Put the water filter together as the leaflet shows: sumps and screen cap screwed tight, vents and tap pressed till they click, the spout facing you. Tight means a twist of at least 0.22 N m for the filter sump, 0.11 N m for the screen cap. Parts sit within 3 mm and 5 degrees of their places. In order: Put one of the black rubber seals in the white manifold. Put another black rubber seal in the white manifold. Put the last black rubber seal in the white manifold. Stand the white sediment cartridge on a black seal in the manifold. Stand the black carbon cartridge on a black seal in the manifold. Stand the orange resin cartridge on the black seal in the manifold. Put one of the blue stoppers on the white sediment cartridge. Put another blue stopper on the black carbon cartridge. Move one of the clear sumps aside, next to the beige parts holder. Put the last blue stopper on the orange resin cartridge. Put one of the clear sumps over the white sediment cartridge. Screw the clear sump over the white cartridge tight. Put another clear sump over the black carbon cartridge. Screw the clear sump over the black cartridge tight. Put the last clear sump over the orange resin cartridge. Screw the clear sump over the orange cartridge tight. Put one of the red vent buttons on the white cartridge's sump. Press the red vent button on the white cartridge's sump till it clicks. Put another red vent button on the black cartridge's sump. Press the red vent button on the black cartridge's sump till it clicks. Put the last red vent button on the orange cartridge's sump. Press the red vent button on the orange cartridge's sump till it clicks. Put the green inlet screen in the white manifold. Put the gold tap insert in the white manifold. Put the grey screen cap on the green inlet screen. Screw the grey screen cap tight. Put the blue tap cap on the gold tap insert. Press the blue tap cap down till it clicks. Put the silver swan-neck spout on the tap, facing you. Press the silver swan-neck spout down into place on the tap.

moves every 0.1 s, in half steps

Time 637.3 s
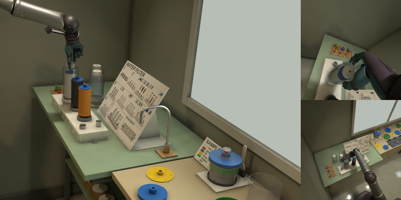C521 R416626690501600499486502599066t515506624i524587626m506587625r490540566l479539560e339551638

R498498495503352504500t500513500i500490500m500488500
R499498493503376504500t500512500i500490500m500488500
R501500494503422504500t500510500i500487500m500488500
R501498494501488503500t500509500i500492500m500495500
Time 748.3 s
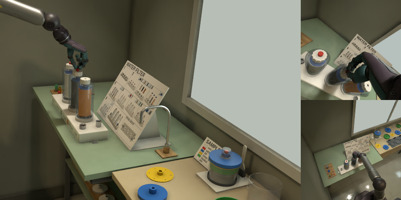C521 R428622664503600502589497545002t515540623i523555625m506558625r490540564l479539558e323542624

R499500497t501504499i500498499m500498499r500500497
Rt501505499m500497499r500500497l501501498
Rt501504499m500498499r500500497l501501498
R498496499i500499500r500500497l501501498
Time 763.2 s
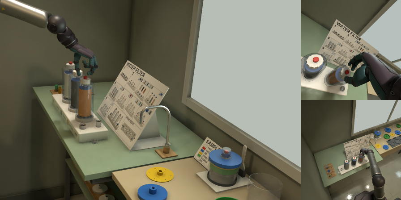C521 R441620639503600501596497529035t515517626i522579628m506555616r490540566l478539560e330543624

Rt500468498i495528498m500483459
Rt500476496i494521496m501493466
Rm501498484
Rm500499494
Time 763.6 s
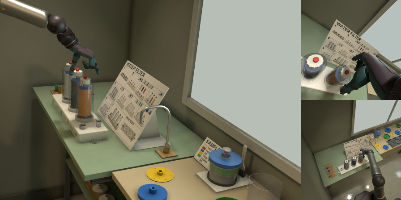C521 R441620639503600501596497529070t515489623i516605624m506543577r490540566l478539560e330543624

Rm500500497
hold
Rm500501499
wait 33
R470490519501492498500
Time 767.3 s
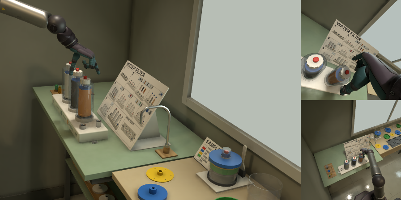C521 R441620639503600501596497529072t515488623i516605624m506543575r490540566l478539560e330543624

R441482542503484499500t500511502i499495502
R410476566503474499500t500518502i499489502
R396476580502468501500t500516501i499489501
R390482592500464500500t500511500i500488500
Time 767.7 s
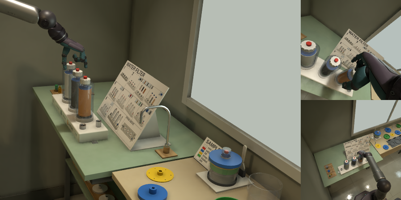C521 R426616650503600502590496544049t515505625i515593626m506543575r490540566l478539560e320540617

R392490597499464502500t500511500i500491500
R395502604497466501500t500514500i500490500
R402512609496468500500t500513500i500489500
R408524615493468496500t500510500i500490500
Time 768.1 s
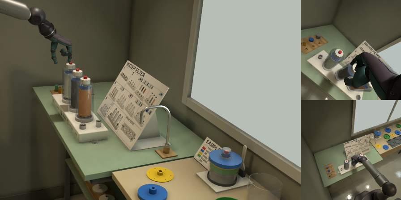C521 R408617669503600501579497561027t515519625i515580626m506543575r490540566l478539560e314538609

R417532619489470495500t500503500i500488500
R426544622488472494500t500501500i500494500e501506555
R436554625486476493500t500499500
R448564624485478490500t501505499i501495499m500500499
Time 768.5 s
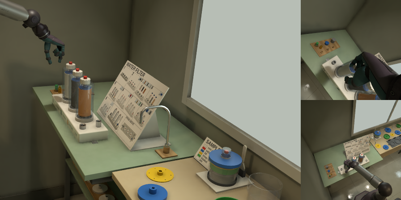C521 R397624688507600495569499572021t515522625i515572626m506543575r490540566l478539560e313539616

R457572624486480488500t500503500i500497500m500500499
R467576622488480485500t500504499i500494499
R472582621488482485500t500499500i499500500m500500501
R476584618487484482500t500499500
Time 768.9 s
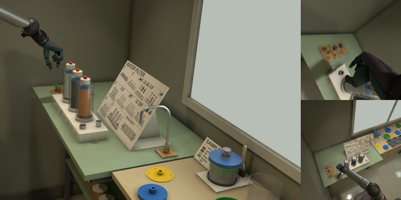C521 R391639712517597486559501581016t515525624i515568625m506543574r490540566l478539560e314545636

R477584619487486482500
R477584619489486481500
R477584619491486482500
R478586614493486483500
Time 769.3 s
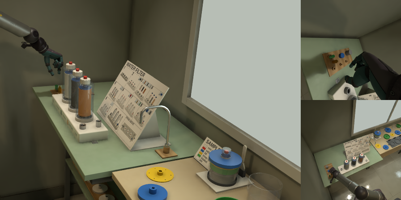C521 R387654733529594481552501585017t515524624i515569625m506543574r490540566l478539560e310558658

R477586607495488484500
R480582582497490487500e472594580
R486570558498494490500e476578560
R494544529e486550536
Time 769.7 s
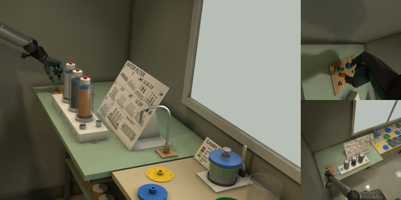C521 R385668748537591480547500588017t515524624i515569625m506543574r490540566l478539560e306574672

R496520512
hold
hold
hold
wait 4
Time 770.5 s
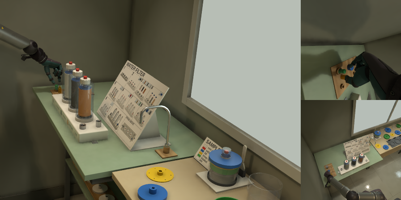C521 R385669748537591480547500588017t515524624i515569625m506543574r490540566l478539560e305577674

R500520496
R500538496t500505500i500495500
R500542496
R499526497i500494500
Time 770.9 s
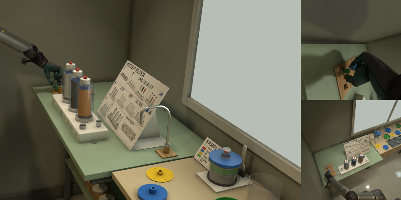C521 R385675748537591480547500588011t515528624i515565626m506543574r490540566l478539560e305580676

R499510497500498500500t500504500i501494500
Rt500504500i501494500
R499500497i501494500
Rt500504500i500494500
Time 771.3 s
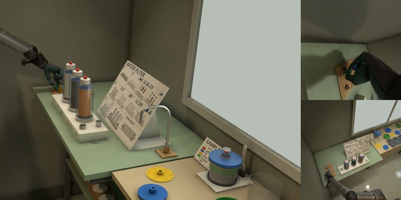C521 R385676748537591480547500589005t515531624i516559626m506543575r490540566l478539560e306580676

Rt500501499i500497499
Rt501506498i501494497m500500498r500500499l500500499
Rt501511497i502491496m500500497r500500497l501500497
Rt501512497i502490497m500500497
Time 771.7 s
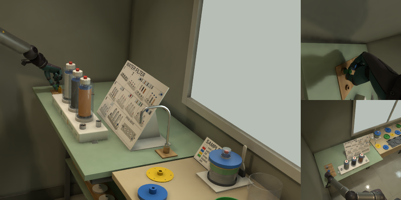C521 R385676748537591480547500589003t515533624i516558625m506544572r490540564l479539558e306580676

Rm500500497r500500497l501501497
R499494497t501510497m500500497r500500497l501501497
R499478497i501489496m500500497
R499458497502502501500m500500497r500500497l500500498
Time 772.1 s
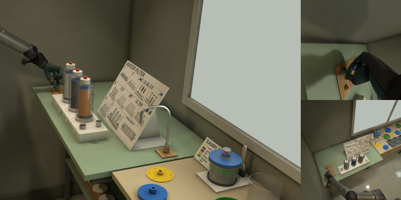C521 R385675748537591480547500589003t515533624i516558626m506544569r490540561l479540555e306580676

R500434496502504501500
R503418490500506500500m500500497r500501497l500500498
R515420472500510500500
R528432449500512500500i502490497m500500497l500501498
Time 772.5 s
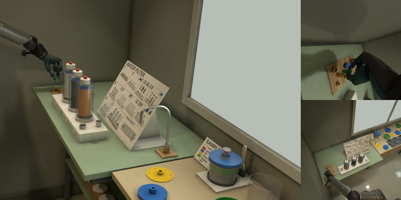C521 R385663747537591479549500587003t515533624i516558625m506544566r491541558l479540552e305573672

R546454418500516500500m500500497r499501499
R558470395500518500500
R566480379500522500500
R568484375500522500500i501490496m500501499r500501499l500501499
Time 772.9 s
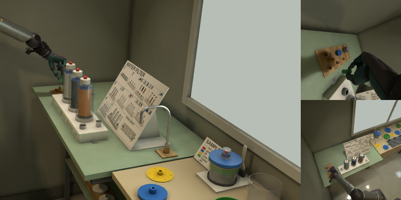C521 R396656728534591475560500580003t515533624i517558626m506544563r490542557l478541551e307566665

R565488383500520500500
R557496392498516499500
R544512419498512499500
R528526445498510499500
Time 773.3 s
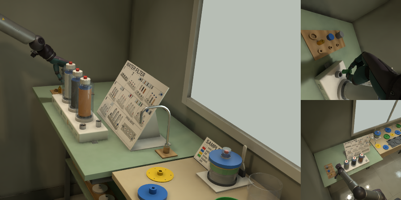C521 R405656712532591472566500575003t515533624i516558625m506545563r490543556l478542550e310561661

R515524472500506500500
hold
hold
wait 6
R499500497
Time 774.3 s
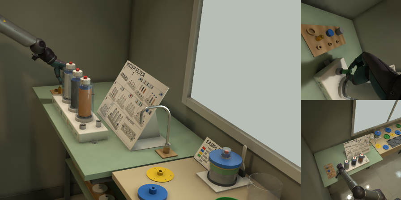C521 R407659709531591471568500573003t515533624i516558625m506545563r490543556l478542550e311562662

R497504496
R497506496
R497508496
R499506497
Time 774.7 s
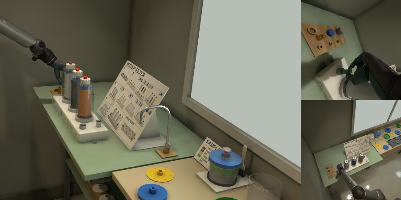C521 R406661709531591471568500573003t515533624i516558625m506545563r490543556l478542550e311563663

R499508497
R499508497
R499510497
R499510497
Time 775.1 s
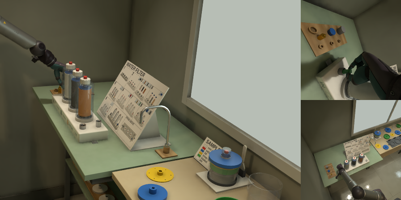C521 R406662709531591471568500573003t515533624i516558625m506545563r490543556l478542550e311564663

R499510497
R499510497
R499510497
R499510497
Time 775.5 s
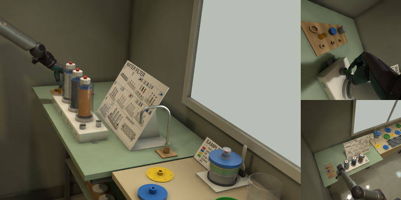C521 R406665709531591471568500573003t515533624i516558625m506545563r490543556l478542550e312565664

R499510497
R499508497
hold
hold
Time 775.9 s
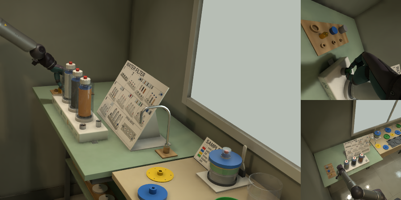C521 R406666708531591471568500573003t515533624i516558625m506545563r490543556l478542550e312566665

hold
R498498499500498500500t501507498i501493498
R498494499t500503499i500498499
R499476497t500499500i500501500
R499460497t500497500i500503500
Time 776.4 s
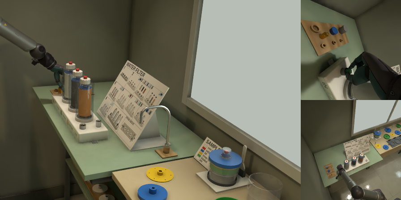C521 R406665709531591471568500574005t515532624i516559625m506545563r490543556l478542550e312565665

R499464497t500495500i499504500
R499480497500502500500t500494500i499507500m500499505r500500503l500499503
Rt500497500m500499504r500499504
Rm500499507r500498507l501498506
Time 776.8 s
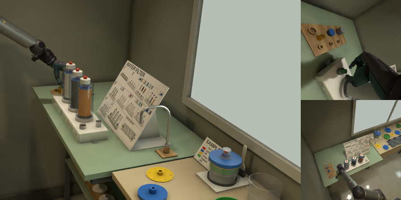C521 R406661709531591471568500573013t515527624i515566625m507544566r490542558l478541553e311563663

Rr500499504l500499503
R499498497m500501504r500500503
Rm500499503r500500502l500500502
Rt500496501i500505501m500499505r500499502
